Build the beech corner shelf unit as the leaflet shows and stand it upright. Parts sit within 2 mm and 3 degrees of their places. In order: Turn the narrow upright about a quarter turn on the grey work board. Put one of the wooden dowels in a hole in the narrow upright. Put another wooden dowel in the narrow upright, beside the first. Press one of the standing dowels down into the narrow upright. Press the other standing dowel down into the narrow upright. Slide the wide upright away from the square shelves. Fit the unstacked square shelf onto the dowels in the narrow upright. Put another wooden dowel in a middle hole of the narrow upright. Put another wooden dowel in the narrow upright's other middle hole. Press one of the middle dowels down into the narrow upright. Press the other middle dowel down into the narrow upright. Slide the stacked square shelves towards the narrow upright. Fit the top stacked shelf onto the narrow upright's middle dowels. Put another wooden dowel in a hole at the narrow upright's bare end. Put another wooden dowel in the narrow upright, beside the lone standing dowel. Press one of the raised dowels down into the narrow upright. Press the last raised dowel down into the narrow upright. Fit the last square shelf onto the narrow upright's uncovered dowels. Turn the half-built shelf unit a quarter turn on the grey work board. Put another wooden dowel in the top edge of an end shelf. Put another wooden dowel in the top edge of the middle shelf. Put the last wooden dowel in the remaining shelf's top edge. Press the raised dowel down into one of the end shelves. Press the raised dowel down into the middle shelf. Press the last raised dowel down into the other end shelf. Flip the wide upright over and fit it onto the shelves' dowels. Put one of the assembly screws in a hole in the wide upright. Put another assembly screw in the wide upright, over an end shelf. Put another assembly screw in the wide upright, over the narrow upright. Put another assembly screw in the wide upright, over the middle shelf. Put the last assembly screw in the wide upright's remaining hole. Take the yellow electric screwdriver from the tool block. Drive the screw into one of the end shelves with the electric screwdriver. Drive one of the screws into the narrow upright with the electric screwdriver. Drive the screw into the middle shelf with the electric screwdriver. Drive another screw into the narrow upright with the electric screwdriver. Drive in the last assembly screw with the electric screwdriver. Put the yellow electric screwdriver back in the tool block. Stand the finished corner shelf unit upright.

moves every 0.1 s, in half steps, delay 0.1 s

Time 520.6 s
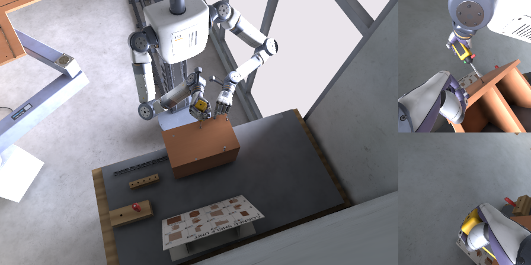C564 R511748388568491427427483434000t524550601i519549618m506530585r492526586l478538600e434811432 L521796414470561427514579560000t521456580i517450625m506456574r490460566l477462559e596794523

hold
R497512494
hold
R499512496
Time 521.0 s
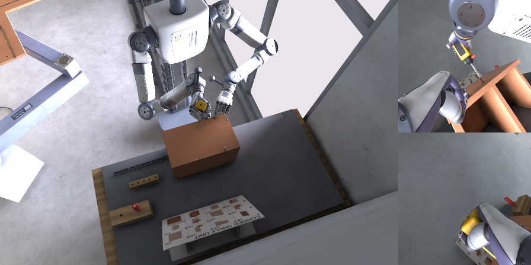C564 R511748388568491428427483433000t524550601i519549618m506530585r492526586l478538600e434811432 L521796414470561427514579560000t521456580i517450625m506456574r490460566l478462559e596794523

hold
R497512494
hold
R497514494
hold
